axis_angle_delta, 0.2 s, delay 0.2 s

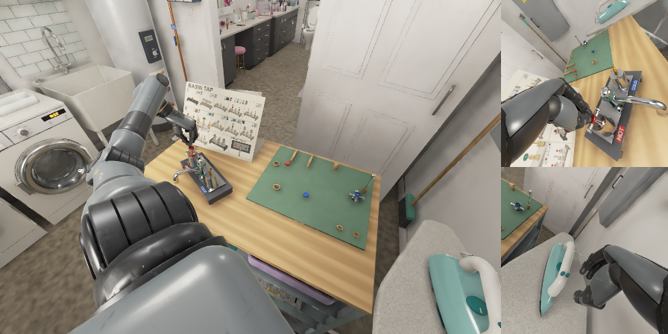R 527 -237 1109, 0 0 -100, 98 18 0, 34, tips 17 21 123, 26 72 125, 6 72 125, -15 72 121. L 275 730 1044, -1 0 -100, -81 59 1, 0, tips 16 -41 123, 24 -50 124, 6 -48 123, -13 -41 61. Base. Head 54 45. Camera 98 67 1546, 42 57 -71, 81 -59 0

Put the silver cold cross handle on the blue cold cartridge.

right position: 0.0 -0.1 0.0; gripper: 3.5; thumb: 0.0 0.0 0.0; index: 0.0 0.0 0.0; middle: 0.0 0.0 0.0; ring: 0.0 0.0 0.0
left position: 0.0 0.0 0.3; rotation: 0.79 -0.53 -0.31 0.1; thumb: 0.4 -2.3 -0.9; index: -0.1 1.0 -0.4; middle: 0.0 0.8 -0.4; ring: 0.0 -0.1 -0.1
base: 0.0 0.0 0.0
head: 0.1 0.0
